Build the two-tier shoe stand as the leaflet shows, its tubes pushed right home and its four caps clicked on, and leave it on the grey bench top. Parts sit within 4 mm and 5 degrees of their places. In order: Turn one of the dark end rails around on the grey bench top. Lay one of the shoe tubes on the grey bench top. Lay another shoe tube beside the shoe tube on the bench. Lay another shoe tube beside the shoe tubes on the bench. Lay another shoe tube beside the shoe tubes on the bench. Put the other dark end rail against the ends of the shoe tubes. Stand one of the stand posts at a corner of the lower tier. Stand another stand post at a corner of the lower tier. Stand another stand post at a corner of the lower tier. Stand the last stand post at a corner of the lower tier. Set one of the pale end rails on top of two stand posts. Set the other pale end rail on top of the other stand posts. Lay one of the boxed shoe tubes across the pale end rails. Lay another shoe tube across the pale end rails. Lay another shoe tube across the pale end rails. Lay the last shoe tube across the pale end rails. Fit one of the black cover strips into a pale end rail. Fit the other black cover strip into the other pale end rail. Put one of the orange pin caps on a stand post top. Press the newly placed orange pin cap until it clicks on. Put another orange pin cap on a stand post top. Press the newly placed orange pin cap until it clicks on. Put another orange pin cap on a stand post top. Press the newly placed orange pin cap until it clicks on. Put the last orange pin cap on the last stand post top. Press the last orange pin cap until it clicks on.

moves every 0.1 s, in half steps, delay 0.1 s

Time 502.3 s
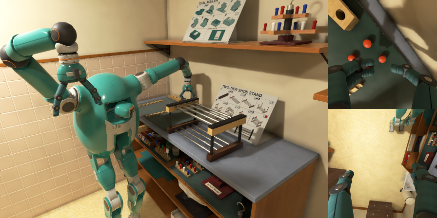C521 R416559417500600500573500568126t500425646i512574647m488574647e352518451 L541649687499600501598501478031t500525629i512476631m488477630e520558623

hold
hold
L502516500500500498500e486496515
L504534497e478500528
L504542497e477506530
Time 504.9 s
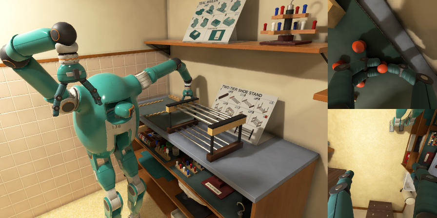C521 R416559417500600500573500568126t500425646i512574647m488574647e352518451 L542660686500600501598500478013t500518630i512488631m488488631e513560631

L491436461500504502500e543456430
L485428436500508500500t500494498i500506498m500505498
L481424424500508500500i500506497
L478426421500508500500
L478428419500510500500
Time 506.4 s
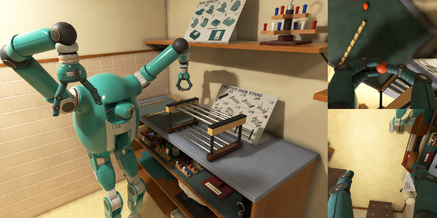C521 R416559417500600500573500568126t500425646i512574647m488574647e352518451 L528610628500600502590500457010t500515629i512488631m488489630e516523558

L491496392498512500500
L491500390498512500500
L493500390498512502500
L493500390500512502500
L495500391500512500500
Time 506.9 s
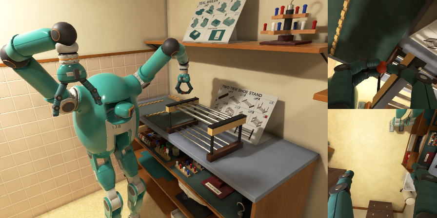C521 R416559417500600500573500568126t500425646i512574647m488574647e352518451 L526608598500600501585500447010t500515629i512488631m488489630e501523532

L497498391498512500500
L500498392498512500500t500496499i500507496m500505497
L504500392498512500500e426544434
L505500389498512500500
L507500389500512500500
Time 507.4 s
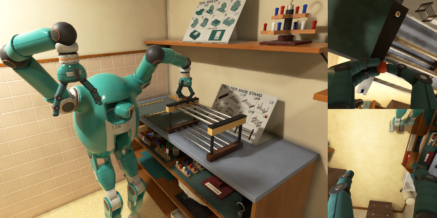C521 R416559417500600500573500568126t500425646i512574647m488574647e352518451 L526608569500600501579501438010t500515629i512488630m488489630e480531511

L508500391500512500500
L510500391498512500500
L510498393498512500500
L512498392498512500500
L516500392498512500500
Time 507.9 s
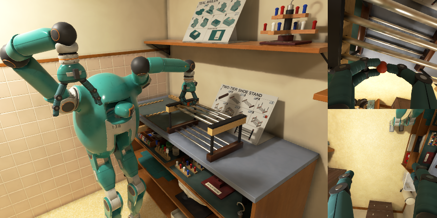C521 R416559417500600500573500568126t500425646i512574647m488574647e352518451 L528608539500600502571501430010t500516629i512488630m488489630e463541502

L520500391498512500500e482520491
L522500393500512500500e493512495
L524498394500512498500
L526500394498512498500
L528500394498512500500
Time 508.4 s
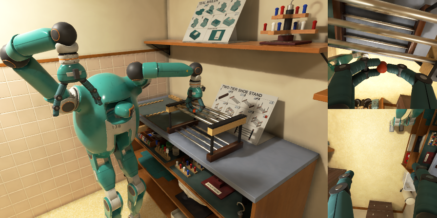C521 R416559417500600500573500568126t500425646i512574647m488574647e352518451 L533608510500600502563501422010t500516629i512488630m488489630e459547499

L529500396498512500500
L529500398498510500500
L526500402498510500500
L521498421500508498500
L515498445500506498500
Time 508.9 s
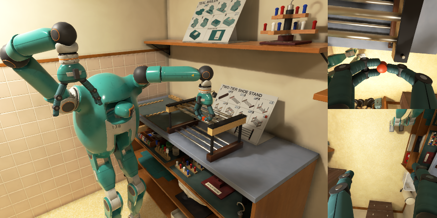C521 R416559417500600500573500568126t500425646i512574647m488574647e352518451 L540608482500600502554501416010t500516629i512488630m488489630e468551499

L507498470
L503500491498502500500
hold
hold
L515502505502500500500
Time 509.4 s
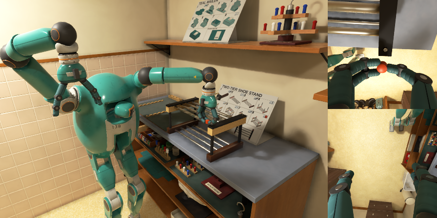C521 R416559417500600500573500568126t500425646i512574647m488574647e352518451 L542608474500600501552501415010t500516629i512488630m488489630e472553499

L530506511504500499500
L537508514506500499500
L533508513506500499500
L517510507
L507514503
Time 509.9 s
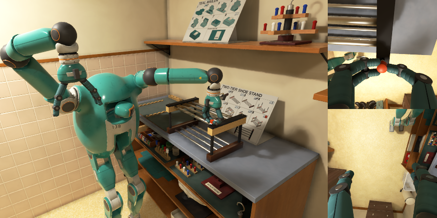C521 R416559417500600500573500568126t500425646i512574647m488574647e352518451 L549609477501600505552504415010t500516629i512488630m488489630e478554500

L500516498
L500516498
L500510500
hold
hold
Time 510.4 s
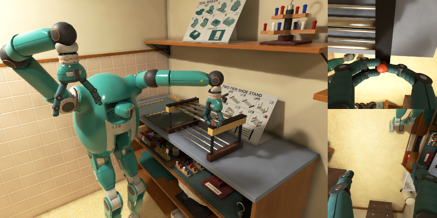C521 R416559417500600500573500568126t500425646i512574647m488574647e352518451 L550613477501600505552504415010t500516629i512488630m488489630e479556500

hold
Lt500498499i500503498m500502499
Lt500499500i500501500m500501500
Lt500501500i500498500m500498500
Lt500503500i500497500m500497500
L500502500t500504500i500496500m500496500
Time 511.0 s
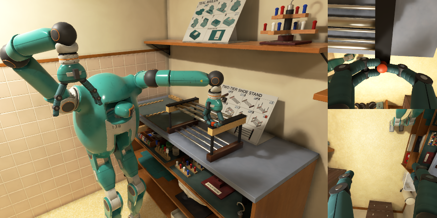C521 R416559417500600500573500568126t500425646i512574647m488574647e352518451 L550613477501600505552504415011t500517630i512488630m488489630e479556500

Lt500508500i500491500m500490500
Lt500514500i500486500m500485500
Lt500514500
Lt500508500
Lt500501500i500497500
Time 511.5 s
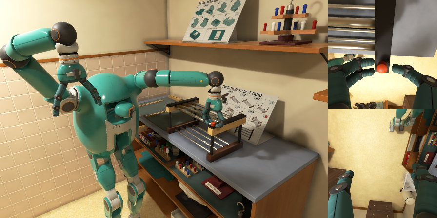C521 R416559417500600500573500568126t500425646i512574647m488574647e352518451 L550613477501600505552504415038t500530629i512475630m488475630e479556500

Lt500497500
hold
hold
hold
L500508500498500502500t500504502i500495502m500495502
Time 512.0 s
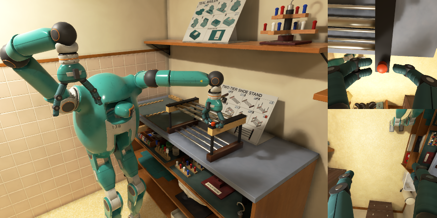C521 R416559417500600500573500568126t500425646i512574647m488574647e352518451 L550613477501600505552504415040t500529629i512472630m488472630e479556500

L498520498494500503500
L495532497492500501500t500504501i500496501
L495538497
L498544498498500500500t500501500e497512496
L500552500498500500500
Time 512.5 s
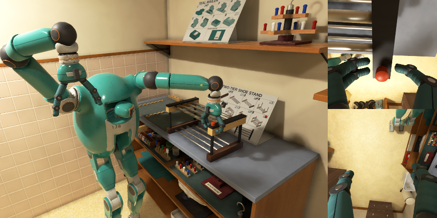C521 R416559417500600500573500568126t500425646i512574647m488574647e352518451 L549620477500600501552501414049t500534631i512467632m488467632e478558499

L500550500
L500540500
L500530500
L500524500
L500522500
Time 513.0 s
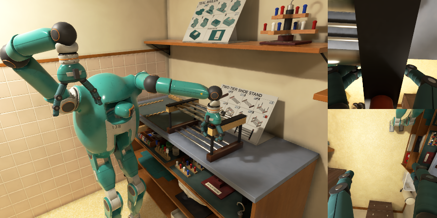C521 R416559417500600500573500568126t500425646i512574647m488574647e352518451 L549631477500600500552500414050t500534631i512467632m488467632e478563498

L500528500
L500532500
hold
hold
L498528502
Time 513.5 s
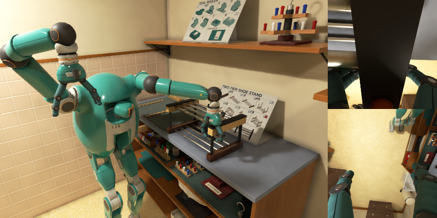C521 R416560417500600500573500568126t500425646i512574647m488574647e352518451 L549632476501600500552500414050t500534631i512467632m488467632e478564499

hold
L498518502
L498496502
L498466502
L500430500
L500402500
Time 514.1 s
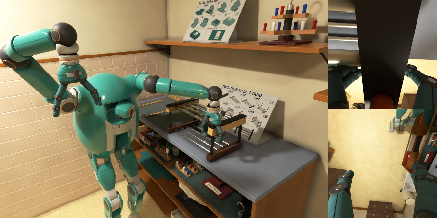C521 R417560416500600500573500568126t500425646i512574647m488574647e352518450 L549629477500600501552501414050t500534631i512467632m488467632e478562498

L498400502
L507410515t500495499i500505499m500505499
L520424535
L533446559t500496499
L542468576t500497499i500506499m500505499e528470522
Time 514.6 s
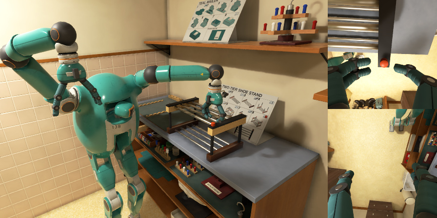C521 R416559417500600500573500568126t500425646i512574647m488574647e352518451 L551605480500600501552500414043t500531630i512470631m488470631e479551502

L547486585t500497499i500501499m500501499
L548496587t500495499i500502499m500503499
L547510585t500500499m500501500
L544518580t500499499i500503499m500503499
L538522567t500497499i500505499m500504499
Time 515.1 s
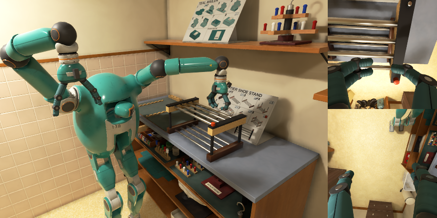C521 R416559417500600500573500568126t500425646i512574647m488574647e352518451 L563601502500600500552500415035t500526629i512474630m488474630e488545507

L527520550t500500501i500500501m500501500
L515514530t500498500i500501500m500502500
L506508511t500501501i500500501m500500501
Lt500500501i500500501m500500501
hold
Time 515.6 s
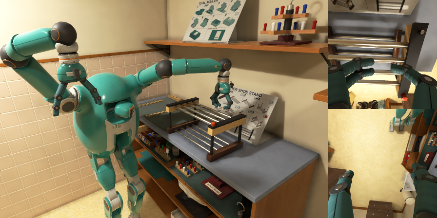C521 R416559417500600500573500568126t500425646i512574647m488574647e352518451 L569605514500600501552501414031t500525629i512476630m488477630e494546510

hold
B500500503
B500500510
B500500521
B501500533
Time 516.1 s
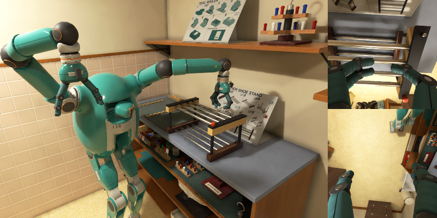C521 R419559417500600500572500569126t500425646i512574647m488574647e353518450 L569605517500600501553501416032t500525630i512476631m488476631e495547511

B501500544
B501500553
B500500561
B500500568
B501500574
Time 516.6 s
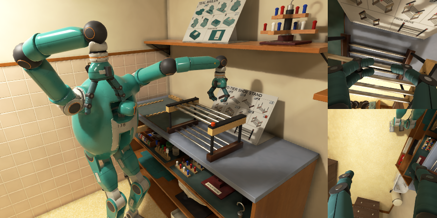C521 R443559421500600500558500582126t500425646i512574647m488574647e370518442 L572605547500600501568501427032t500525630i512476631m488476631e499547526

B501500577
B501500579
B501500579
B501500578
B501500575
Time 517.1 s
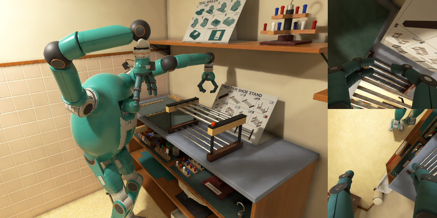C521 R477559436500600500532500595126t500425646i512574647m488574647e401517436 L564605594499600500586501450032t500525630i512476631m488476631e501547553

B500500570
B500500564
B501500556
B501500547
B500500536
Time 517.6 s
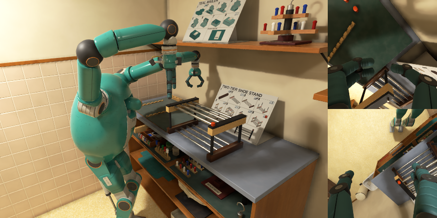C521 R500559456500600500508500600126t500425646i512574647m488574647e428517438 L547605631499600500596501472032t500525630i512476631m488476631e495547576

B500500525
B500500514
hold
hold
hold
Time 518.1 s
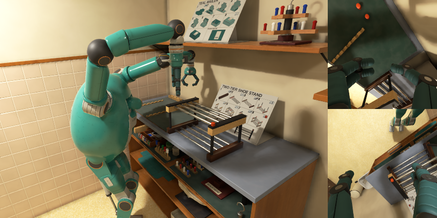C521 R506559462500600500502500600126t500425646i512574647m488574647e437517440 L542605639499600500598501478032t500525630i512476631m488476631e492547583

hold
hold
L495516514
L490532530
L486550547
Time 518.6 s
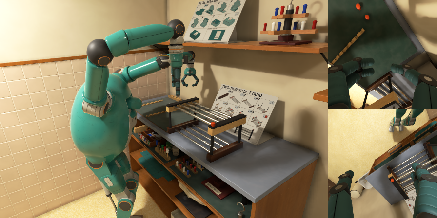C521 R506559462500600500502500600126t500425646i512574647m488574647e437517440 L541607641499600500598501478032t500525630i512476631m488476631e493547583

L483562557
L479570562
L480570565
L480570565
L480572565
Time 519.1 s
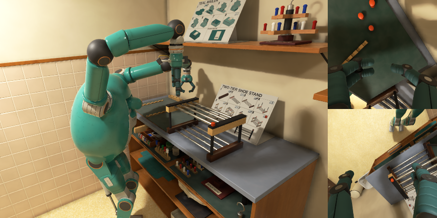C521 R506559462500600500502500600126t500425646i512574647m488574647e437518440 L536624657499600500598501478032t500525630i512476631m488476631e497555593

L480572565
L480570565
L481568563501498498500
L483564557
L484550545
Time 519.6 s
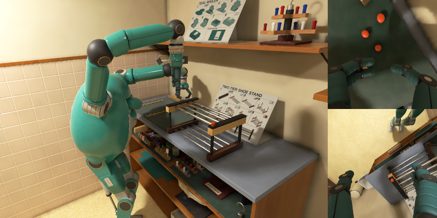C521 R506559462500600500502500600126t500425646i512574647m488574647e437518440 L530643674499600500598501479032t500525630i512476631m488476631e499566607

L489534532
L495518516
hold
hold
hold
hold
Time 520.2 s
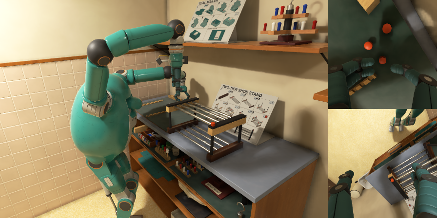C521 R506559462500600500502500600126t500425646i512574647m488574647e437518440 L529649680500600500598500479032t500525630i512476631m488476631e499571614

L502516494
L503532490
L502542491
L502540497
L501540498
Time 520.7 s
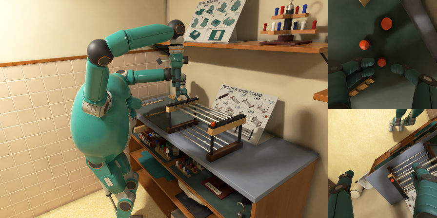C521 R506559462500600500502500600126t500425646i512574647m488574647e437518440 L529656678499600500598501479032t500525630i512476631m488476631e499574613

L501532498
L500518500
L500506500
hold
hold
L500500500t500495500i500505500m500505500
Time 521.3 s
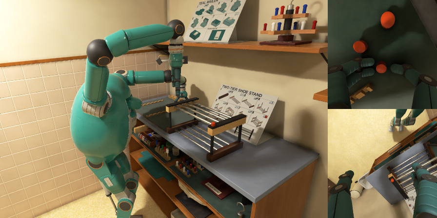C521 R506559462500600500502500600126t500425646i512574647m488574647e437517440 L529661678500600501598501479032t500525630i512476630m488476630e499578614

L500498500
L501496498i500505500m500505500
Lt500497500i500505500m500505500
L500498500t500498500i500505500m500505500
Lt500497500i500505500m500505500
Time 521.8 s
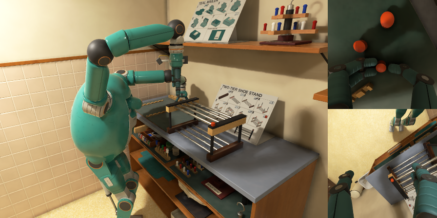C521 R506559462500600500502500600126t500425646i512574647m488574647e437518440 L529660678500600500598500479020t500520630i512482631m488483631e499578613

Lt500497500i500505500m500505500
Lt500496500i500505500m500505500
Lt500496500i500505500m500505500
Lt500500499i500501500m500501500
L500496500t500498498i500502499m500501499
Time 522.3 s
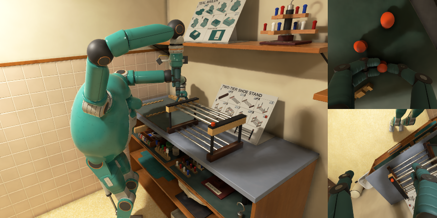C521 R506559462500600500502500600126t500425646i512574647m488574647e437518440 L529660678500600500598500479012t500517631i512488631m488488631e499578613

L500478497t500495496i500504497m500503497
L495456494t500493496i500505497m500505497
L481436476t500494497
L465426457t500494498i500506497m500505498
L458424446502500501500
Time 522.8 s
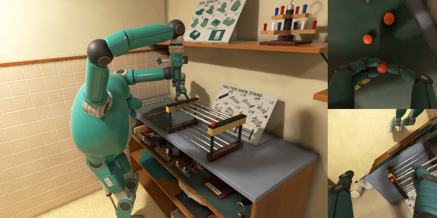C521 R506559462500600500502500600126t500425646i512574647m488574647e437518440 L526650675500600500598500479010t500516629i512488631m488489630e500572609

L455424442
L455424442
L454424444500500500500
L454426444
L454424444
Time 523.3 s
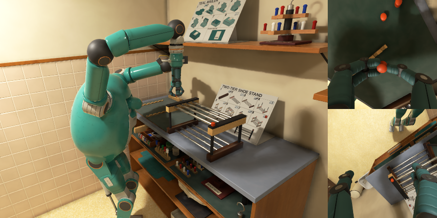C521 R506559462500600500502500600126t500425646i512574647m488574647e437517440 L514629659501600502598500479010t500516629i512488631m488489631e496555590

L455424442
L455426442500502503500
L456428445
L458432449
L466444458
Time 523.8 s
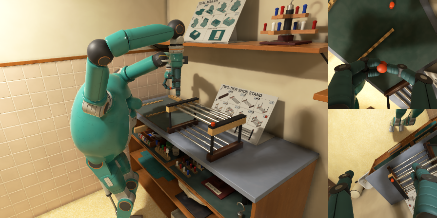C521 R506559462500600500502500600126t500425646i512574647m488574647e437518440 L502609644500600502598501478010t500516629i512488631m488489631e487543572

L477462471500500500500
L489482487
L497494498
hold
hold
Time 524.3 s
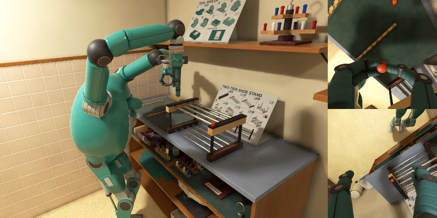C521 R506559462500600500502500600126t500425646i512574647m488574647e437518440 L498602639500600503598501478010t500516629i512488631m488489631e482538565

B500500499
B501498494
B504494484
B506490472
B508487461
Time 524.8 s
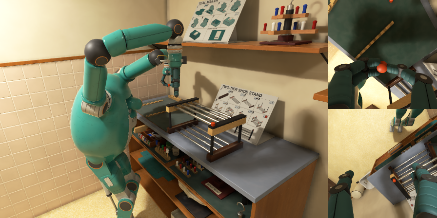C521 R504559458501600500505500600126t500425646i512574647m488574647e435518438 L502602635500600502597500475010t500516629i512488631m488489631e483538562

B511483451
B513479443
B514477435
L500500496 B514475429
B515473424
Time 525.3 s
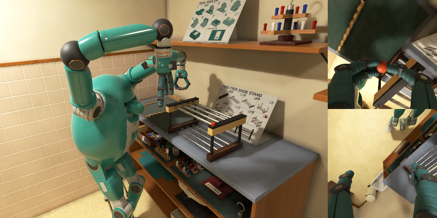C521 R490559429500600500525500597126t500425646i512574647m488574647e420518425 L525602603500600502590501456010t500516629i512488631m488489631e490539538

B516472421
B516472420
B516472421
B515473424
B514474428
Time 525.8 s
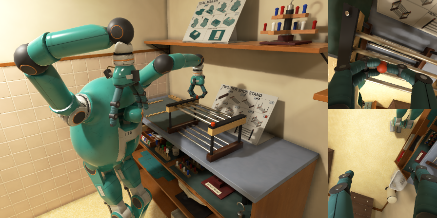C521 R461559394500600500552500585126t500425646i512574647m488574647e392518411 L544602550501600502573501432010t500516629i512488631m488489631e492539498

Lt500495498i500507496m500506497 B513476434
B512479442
B511483450
B509487460
B507490470
